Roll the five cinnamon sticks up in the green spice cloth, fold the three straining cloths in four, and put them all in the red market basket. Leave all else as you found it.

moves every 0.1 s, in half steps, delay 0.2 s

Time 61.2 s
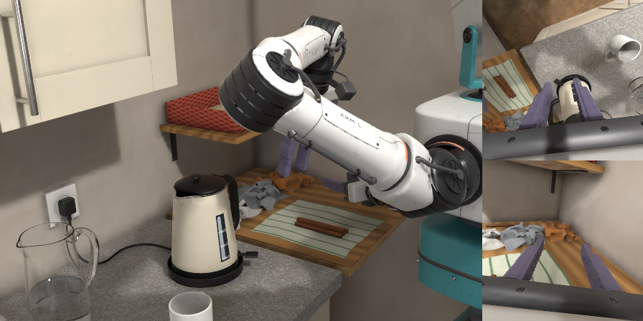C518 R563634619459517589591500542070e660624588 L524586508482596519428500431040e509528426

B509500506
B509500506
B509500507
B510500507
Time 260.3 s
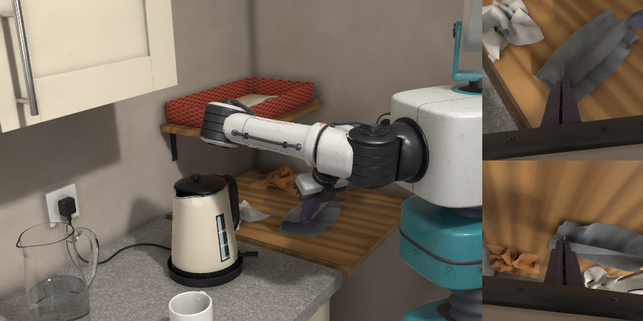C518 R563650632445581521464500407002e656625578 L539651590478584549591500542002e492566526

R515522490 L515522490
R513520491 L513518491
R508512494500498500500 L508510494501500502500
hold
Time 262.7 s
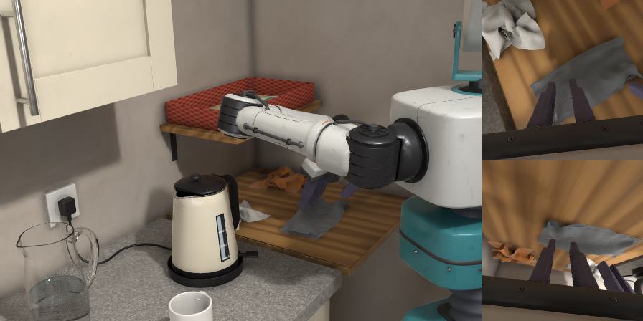C518 R569646620436572527460500408027e668634568 L540645602472589536579500562027e500564535

R484502477503502508500 L497504538499486498500e527500525
R481508479503504505500 L501512533499488498500
R479512480503504505500 L503516532499488498500
R478512481502502506500 L501518530499488498500
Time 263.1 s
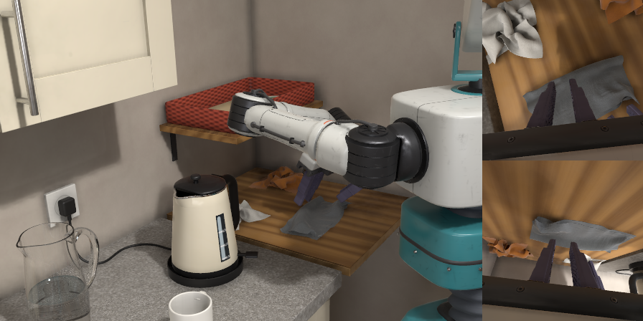C518 R566646614432567530459500409027e669638563 L539646611470590531571500570027e505565540

R478512481502502506500 L502516528499488498500
R478516481502504503500 L503512522499490498500
R476516483503504505500 L502506511501494497500
R476516483502504506500 L499502503
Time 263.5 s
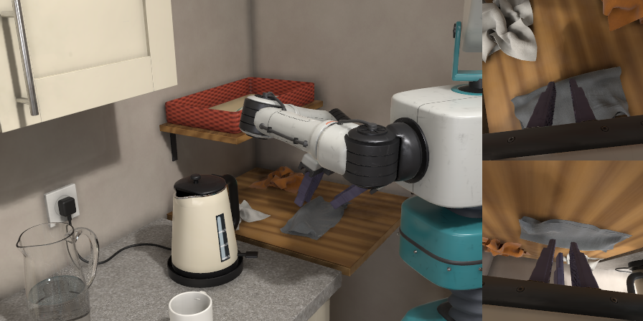C518 R561649610431564533456500410027e667640558 L539650617468591526564500577027e511568546

R486510490
R495504496
hold
hold
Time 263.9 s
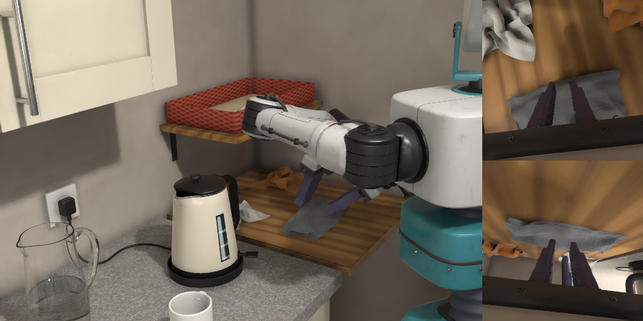C518 R557651607430562536454499411027e665642553 L539650618469591526563499578027e512569546

R501508497 L502514499501498502500
R501518497500502500500 L501526497501496502500
R500522500 L501530497501496502500
R499518498500502500500 L501526497501496502500
R502516499 L501520497
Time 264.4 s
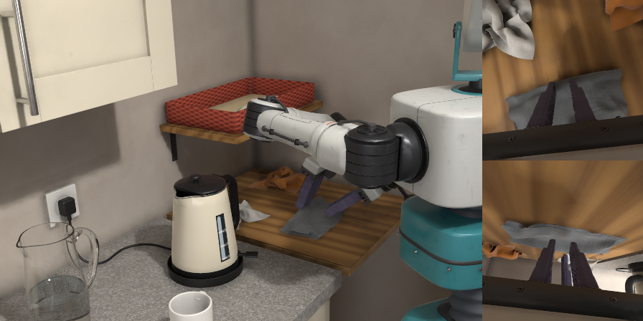C518 R557653607430562536454499411027e666643552 L539653618468591526562500578027e513570547

R500512500 L500516500
R500510500 L500512500
R500508500 L500508500
L500504500
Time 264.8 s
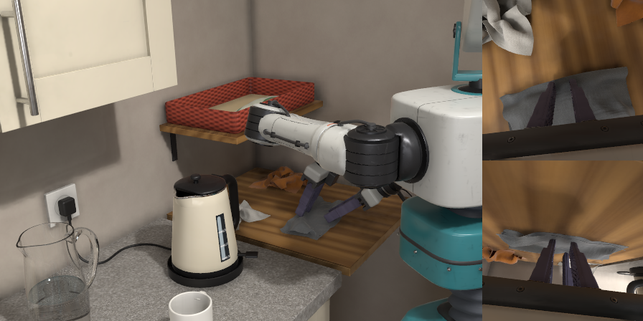C518 R557657607430562537453499412027e666643551 L540658617467591526560500580027e514573547

hold
hold
R500506500499500498497 L500504500500498500497
R500506500499500498508 L500504500500498500496
L500504500500500500508
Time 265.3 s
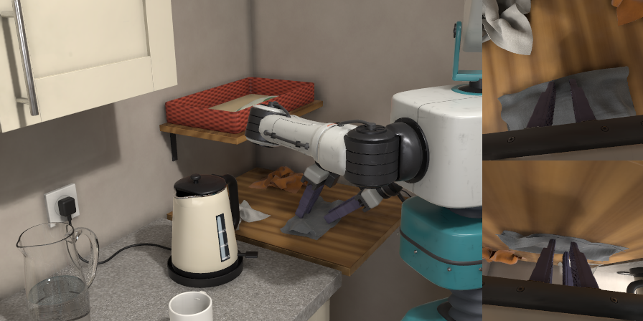C518 R557657607430561537453500412027e666643550 L539658617467591526561500580027e514573547

hold
R500504500499500498497 L500504500499500498497
hold
hold
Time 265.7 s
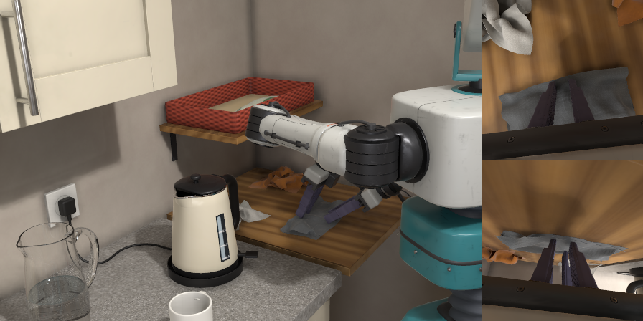C518 R557657607430561537453500412025e666643550 L539658617466590526560499580024e514573548

R500506500500500500508
R500506500500500500497 L500504500498500501497
hold
L500504500500502500497
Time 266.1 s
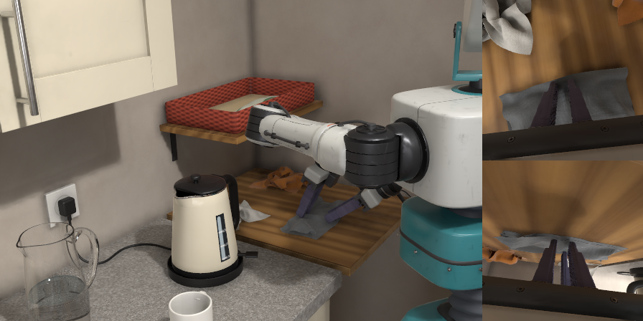C518 R557657607430561537453500412021e666643550 L540658617467591526560499580020e514573548

R500506500499500498496
L499504498500500500497
R502504499499500498497
L499504498499500498497
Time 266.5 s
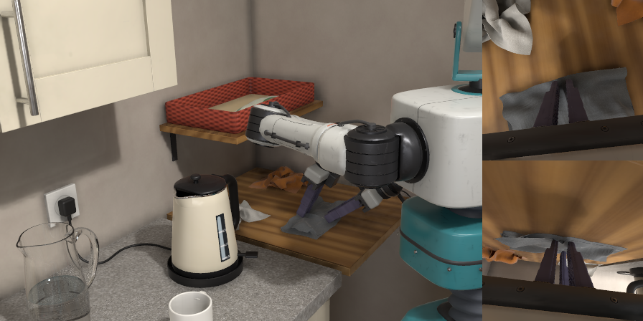C518 R557657607430561537453500412018e666643550 L540658617466591526560500580014e514573548

R500506500499500498497
L500504500500500500497
R500504500499500498497
hold
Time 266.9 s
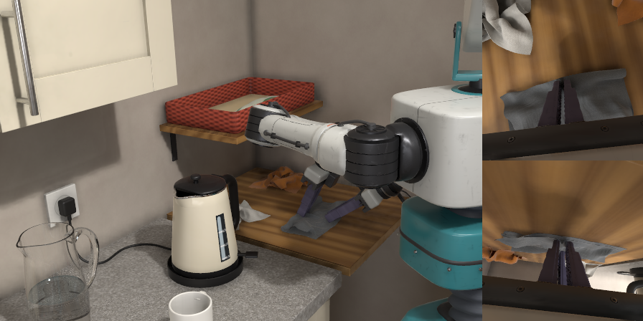C518 R557657607430561537453500412012e666643550 L540658617467591526560499580007e514573547

R502506499499500498497
hold
R503504501499500498497
hold
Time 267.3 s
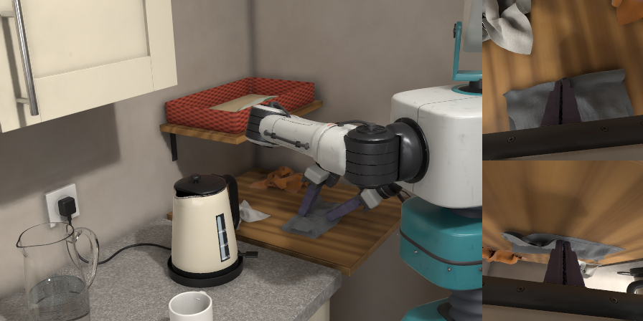C518 R557657607430561537453500412002e666643550 L540658617467591526560499580002e514573548

hold
R501504502499500498508
hold
hold
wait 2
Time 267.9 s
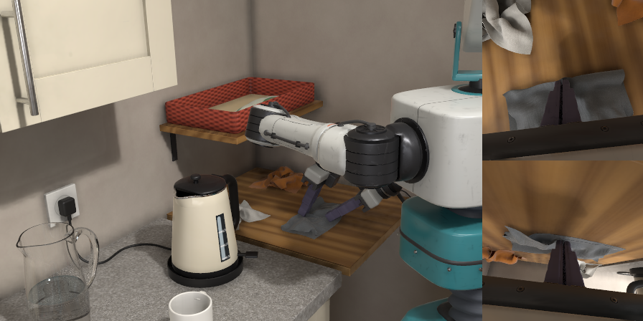C518 R557657607430561537453500412002e666643550 L540658617467591526560499580002e514573548

hold
hold
R502498499500500500518 L498502501495500496500
R502492499499500498528 L498500501492500491500
R503490501496502491500 L500498500492500488500
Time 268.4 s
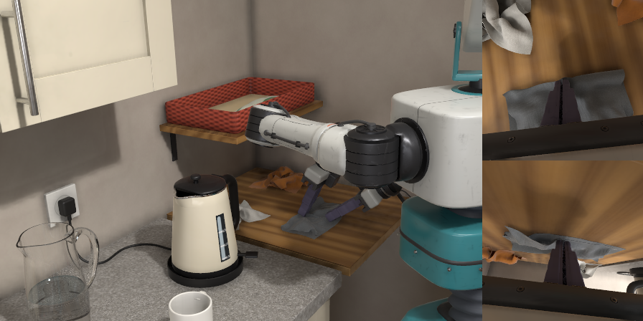C518 R557657607430561537453500412002e666643550 L540658617467591526560499580002e514573548

R502490499491504484500 L500498500492500488500
R505496497488504479500 L500500500492500488500
R505500497487504477500 L500500500492500488500
R505502497488504479500 L500500500492500488500
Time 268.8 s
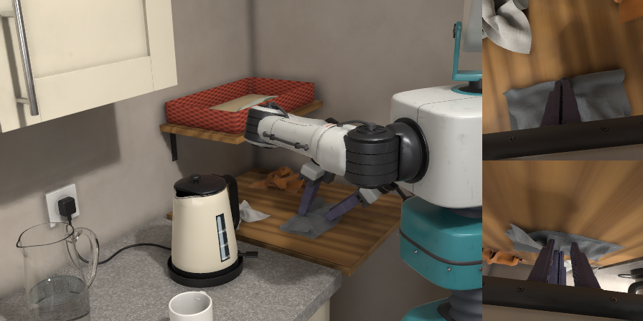C518 R557656607435567536452500412030e663642553 L540658617473594520560500580002e513574547

R507504495488502479500 L500500500493500490500
R507504495488502479500 L500500500495500493500
R505504497488502479500
R501506497494502487500
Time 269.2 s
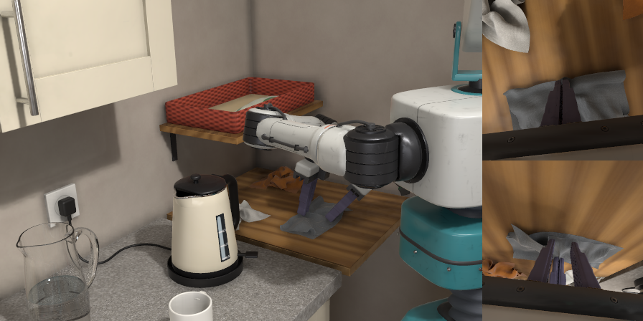C518 R558656606447579530450500414030e654638558 L540658617481597515560500580002e512575546

R500508500
R500512500
R500512500
hold
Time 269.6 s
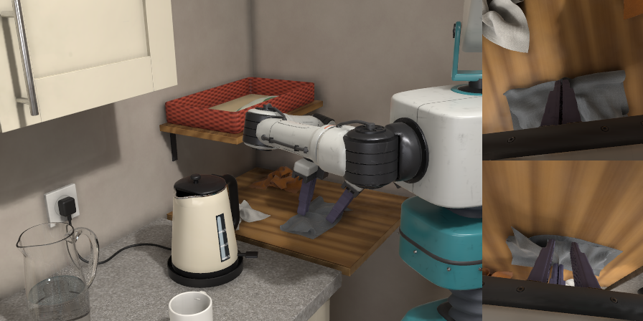C518 R559657605456586527448500414030e649636561 L540658617483598514560499580002e512575546

hold
R500506500499500498497
hold
hold
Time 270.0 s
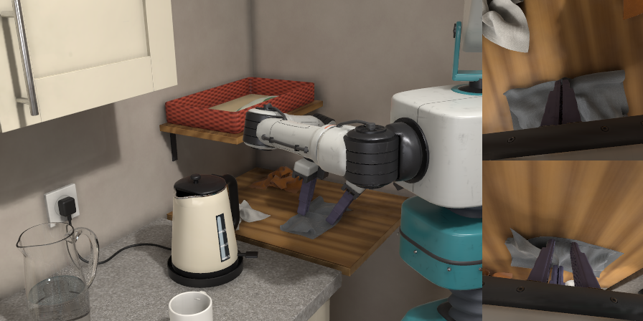C518 R559658605455585527448500414030e650636561 L540658617483597514560499580002e512575546

R500504500500500500496
R500504500500500500497
hold
R501506502500500500497
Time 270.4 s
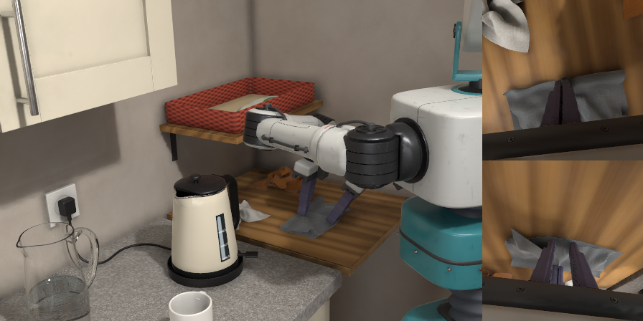C518 R559658605456586527448500414026e650636561 L540658617483597514560499580002e512575546

hold
R503506501499500498497
hold
R500506500499500498497
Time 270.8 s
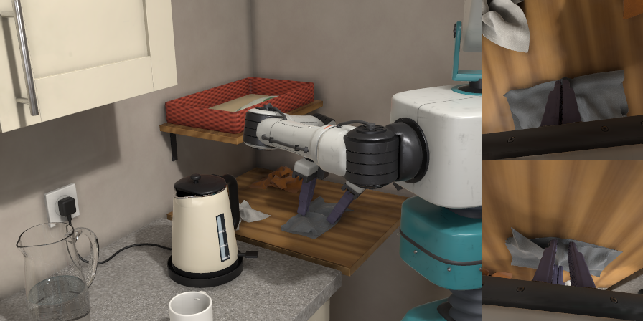C518 R559658605455585527448500414018e650636561 L540658617483597514560499580002e512575546

hold
R500506500498500501497
hold
R502506499499500498497
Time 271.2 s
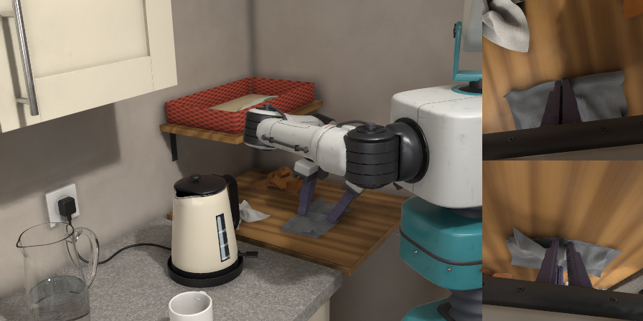C518 R559658605456586527448500414013e650636561 L540658617483597514560499580002e512575546

hold
R500506500500500500497
hold
R502506499499500498497
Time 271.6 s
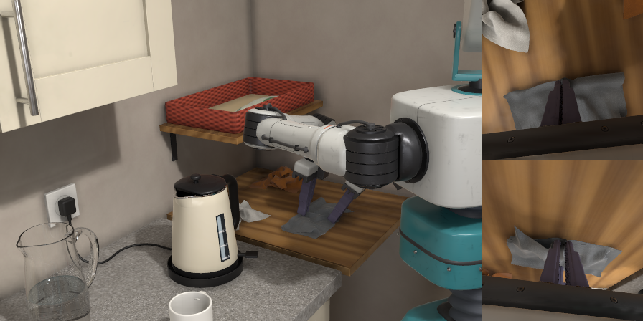C518 R559658605456585527448500414004e650636561 L540658617483597514560499580002e512575546

hold
hold
hold
R502492499501500502500 L500488500502500503500
R502476499502500503507 L500476500503500505500
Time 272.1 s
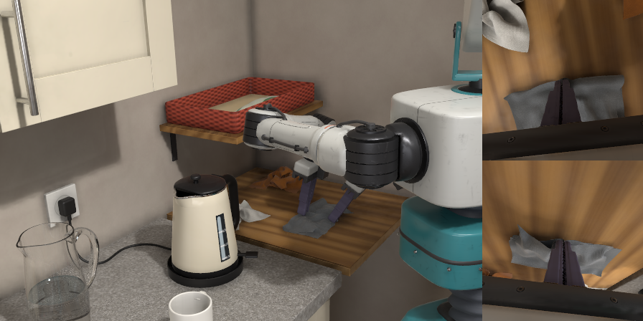C518 R559658605456585527448500414002e650636561 L540658617483598514560499580002e512575546

R502466499502500506500 L500470500503500505500
R502464499503500508500 L502470499503500505500
R502464499505500507500 L502468499505500507500
R503464498505498507500 L503466498505500507500
